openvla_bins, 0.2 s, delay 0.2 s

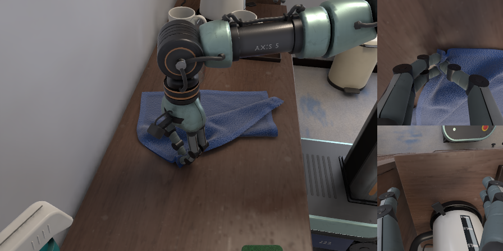R 301 -456 1044, 1 71 71, -17 70 -69, 126, tips 0 -75 146, 12 74 147, -12 74 147. L -8 55 638, 2 73 68, -75 -44 49, 0, tips 0 8 145, 12 -7 147, -12 -7 147. Camera 1323, 0 -71 -71

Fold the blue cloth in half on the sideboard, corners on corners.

128 128 128 128 128 128 255 128 128 128 128 128 128 128 128 128 123 108 130 128 131 151 0 128 128 128 128 128 128 128 128 128
